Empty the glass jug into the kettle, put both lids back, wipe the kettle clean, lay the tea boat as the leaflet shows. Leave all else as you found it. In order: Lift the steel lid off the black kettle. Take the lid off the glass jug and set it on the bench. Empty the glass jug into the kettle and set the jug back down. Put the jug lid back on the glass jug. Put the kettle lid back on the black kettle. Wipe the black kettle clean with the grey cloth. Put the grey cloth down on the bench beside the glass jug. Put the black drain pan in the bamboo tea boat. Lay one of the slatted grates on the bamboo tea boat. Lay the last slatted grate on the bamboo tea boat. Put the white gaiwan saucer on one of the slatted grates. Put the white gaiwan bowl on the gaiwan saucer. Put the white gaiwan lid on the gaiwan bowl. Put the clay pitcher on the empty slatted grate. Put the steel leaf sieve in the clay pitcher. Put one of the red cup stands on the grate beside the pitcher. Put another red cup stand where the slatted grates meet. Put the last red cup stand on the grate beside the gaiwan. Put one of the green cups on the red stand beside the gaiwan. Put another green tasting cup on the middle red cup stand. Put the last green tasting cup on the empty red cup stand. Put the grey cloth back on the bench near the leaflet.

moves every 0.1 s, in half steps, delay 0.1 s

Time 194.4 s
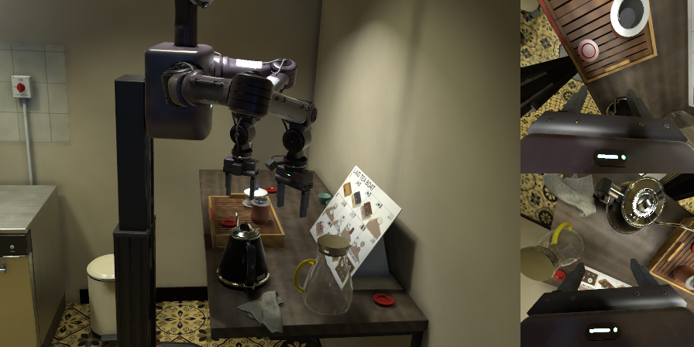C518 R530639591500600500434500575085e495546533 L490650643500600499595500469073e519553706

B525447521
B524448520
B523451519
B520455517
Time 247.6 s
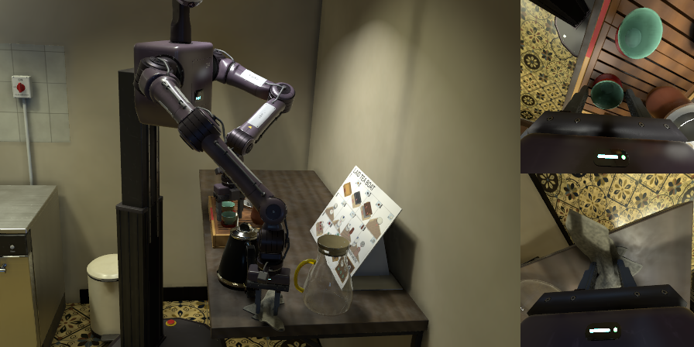C518 R514696546501600500401501512032e462577574 L480679664500600501588500547069e520576716

R495504504498500501490
R495504504498500501490
R495502504501500502491
R495502504501500502491
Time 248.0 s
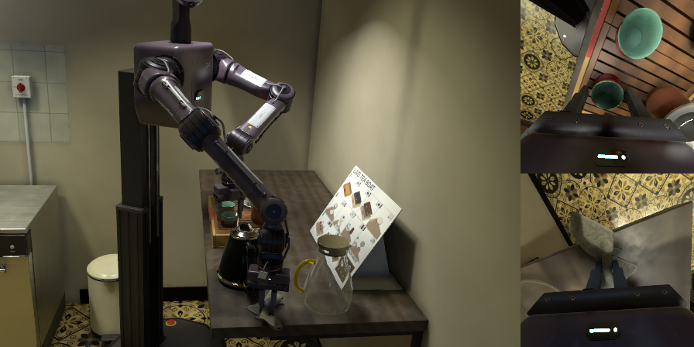C518 R514696546500600500401500512011e462577574 L480679664500600501588500547069e520576716

R494504505500500500495
R494504505500500500495
hold
hold
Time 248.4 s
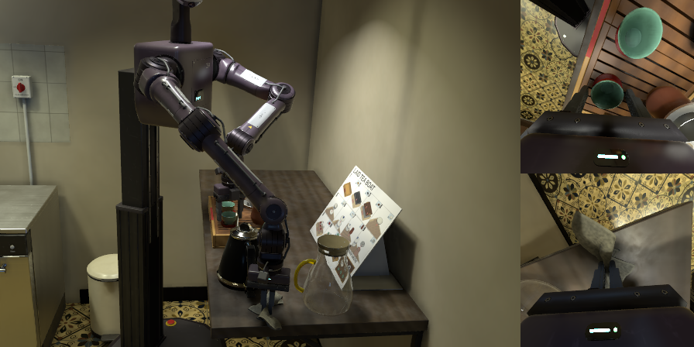C518 R514696546500600500401500512007e462577574 L480679664500600501588500547069e520576716

L500486503
L500462503e510474502
L498458501e508474501
L498478501e504488502
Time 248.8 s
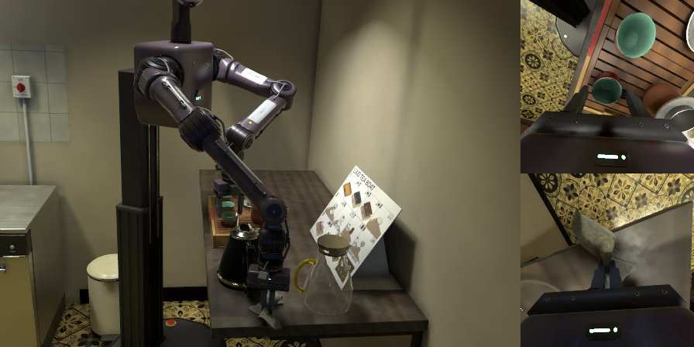C518 R514696546500600500401500512007e462577574 L480674664500600500588500547069e520574716

L500496503500500500500e501496502
hold
hold
hold
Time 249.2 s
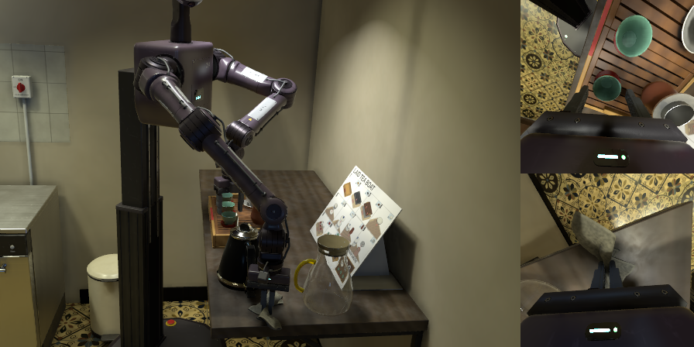C518 R514696546500600500401500512007e462577574 L480673664500600500588500547069e521572716

R495486504 L512454508
R495466504 L529412517
R495440504 L556412535
R495418504 L577430554e523440586
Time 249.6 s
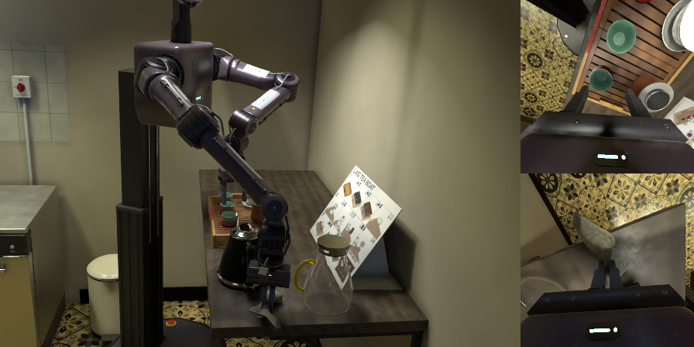C518 R514691546500600500401500512007e461574572 L485661666500600500588500547069e523567720

R498398504e476432470 L590444564e513442600
R498388504 L592454567e506448600
R497388503 L593466571
R498396507 L591478575
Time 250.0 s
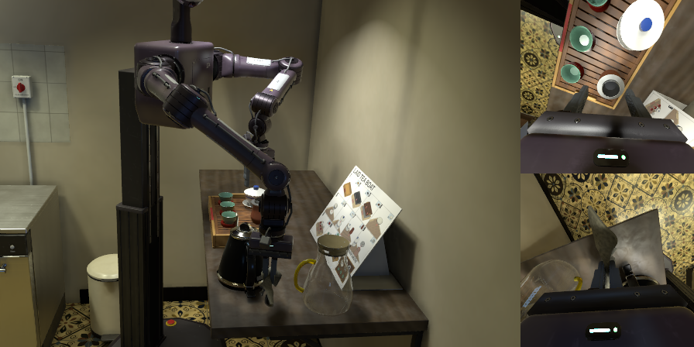C518 R514669547500600500401500512007e454560564 L505649680500600500588500547069e527554742

R506410521 L588496581
R515426542 L581508579
R529448569500502500500 L548508551
R540470588500504500500 L516502520
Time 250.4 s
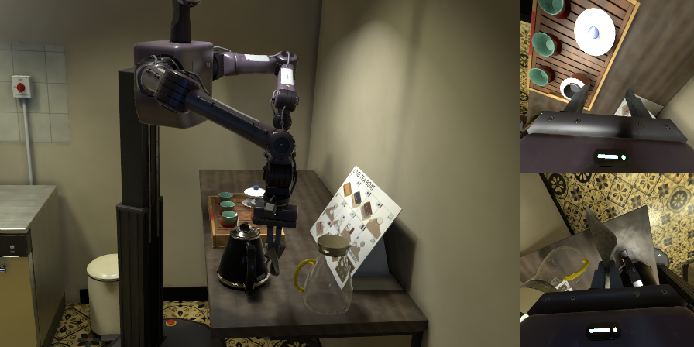C518 R517651553500600500401500513007e449550561 L523649696500600500588500547069e523551762

R542488594500504500500 L500500503
R541502596500504500500e555500530
R541514596
R541522596500502500500
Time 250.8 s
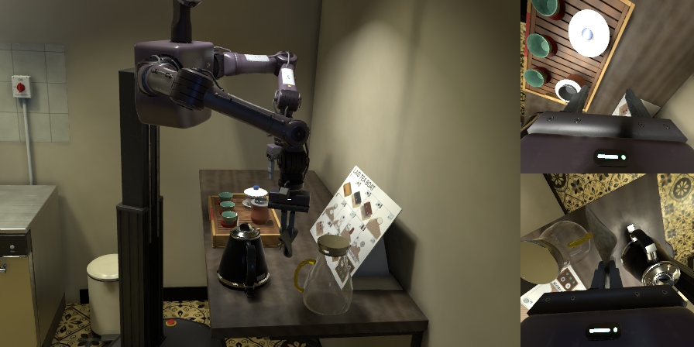C518 R527649573500600500401500516007e457549565 L524649696500600500588500547069e522551764

R538534592501504502500
R537542588500504500500
R535550585
R534558581502502499500
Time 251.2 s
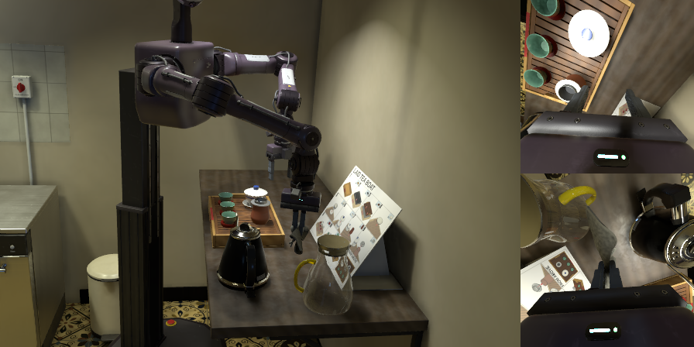C518 R536658593500600500402500518007e470554575 L524649697500600500588500547069e522551764

R532564575500504500500
R528566570
R522566556500502497500
R514564537
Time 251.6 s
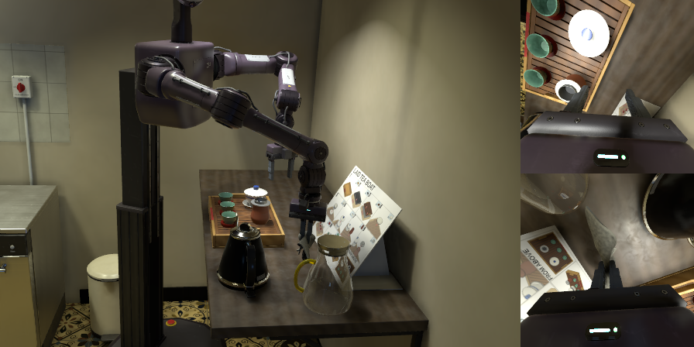C518 R543672609499600500402499520007e480565589 L524649697500600500588500547069e522551764

R504558517
R497550505
R490544500
R486540501500502500500
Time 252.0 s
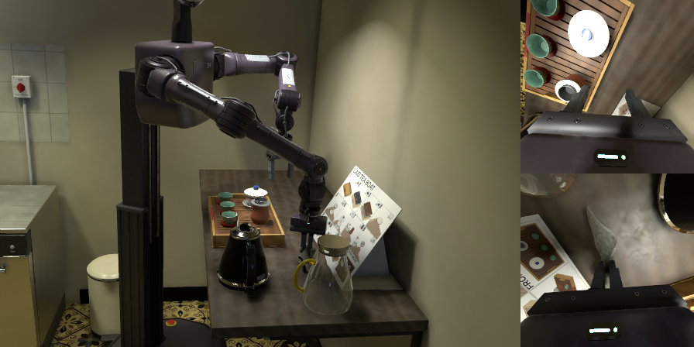C518 R545685613500600500402500520007e483574597 L524649697500600500588500547069e522551764

R484538500e503522523
R487534503500500500537
R490520503
hold
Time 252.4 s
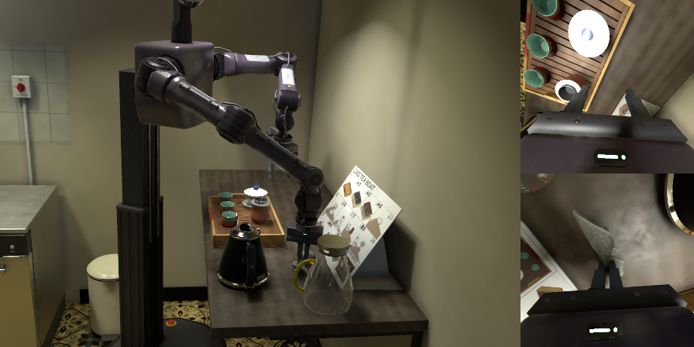C518 R542693613499600500402499521007e483578601 L524649697500600500588500547069e522551764

hold
hold
hold
hold
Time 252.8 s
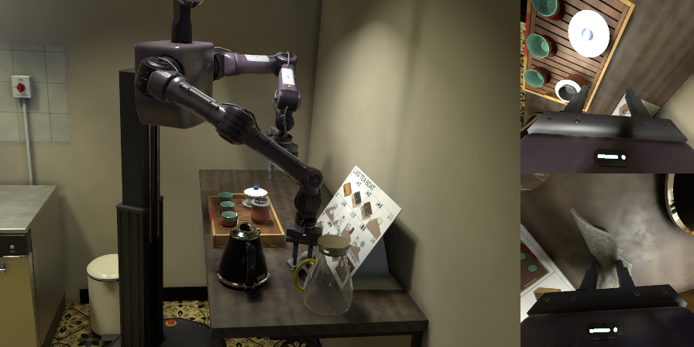C518 R542694613500600500402499521040e483579601 L524649697500600500588500547069e522551764

hold
hold
hold
hold
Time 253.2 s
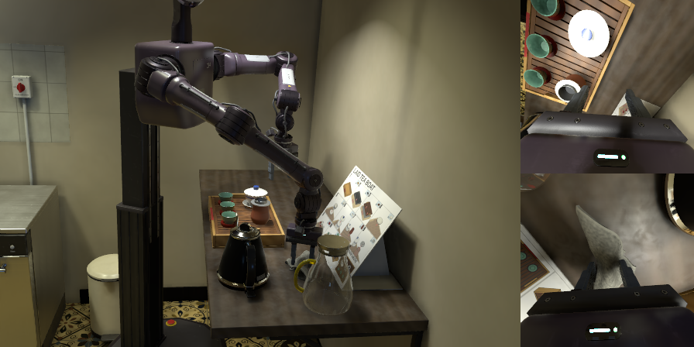C518 R542694613500600500402499521044e483579601 L524649697500600500588500547069e522551764

R494498499
R493498498 L496498498
hold
hold
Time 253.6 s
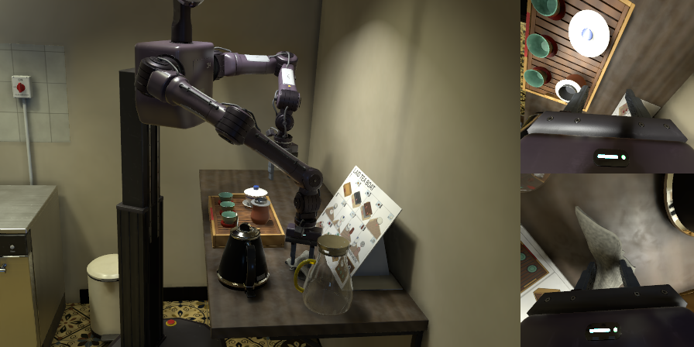C518 R542694613500600500402499521044e483579601 L524649696500600500588500547069e522551764

hold
R497476500 L465486510499500498521e495490509
R497454500 L427474520e491486520
R496444498 L402478528500500500500e491498520
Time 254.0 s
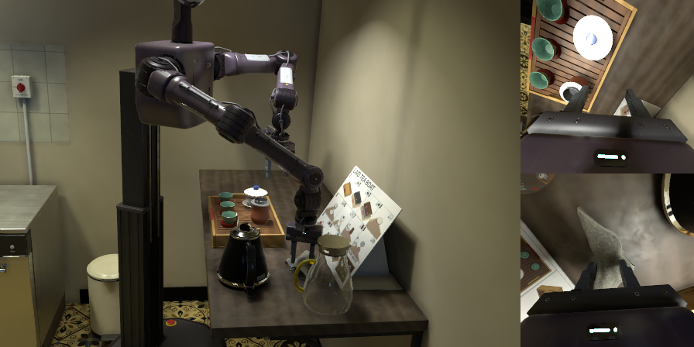C518 R542690613500600500402500521044e483577599 L519647698500600500588500547069e522550765

R492444499500500500540 L399492530e494506512
R483430504500500500540 L435498519
R469420509500500500540 L478500505
R458418511500500500540
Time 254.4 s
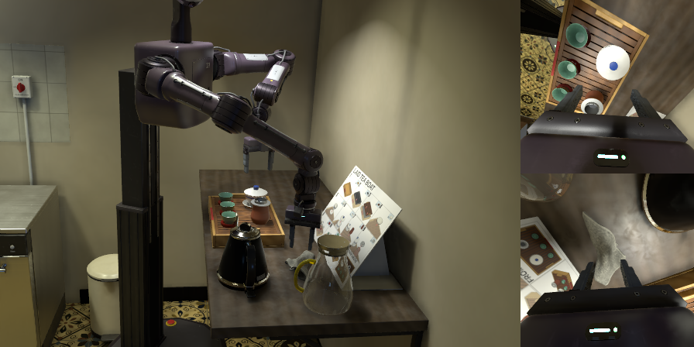C518 R539676614500600500402500521055e481569591 L503645703501600500588500547090e520550769

R449418513500500500528
R446418515e472456459
R444416517e477452468
R444416517e476460470 L497498503
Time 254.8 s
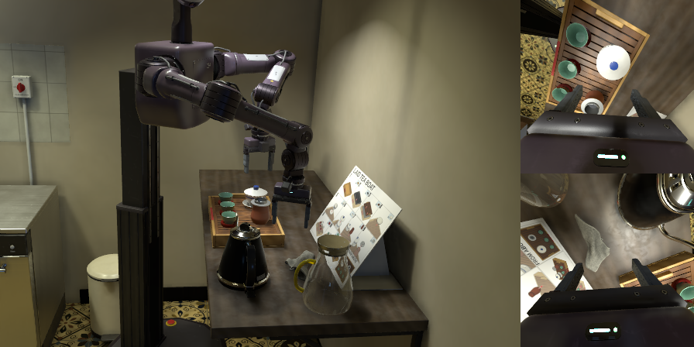C518 R529658617501600500402501521091e474559579 L503646702500600500588500547090e520550768

R450424514e476460476
R468454508e488468489
R488484504e500490500
R497500503e505500503
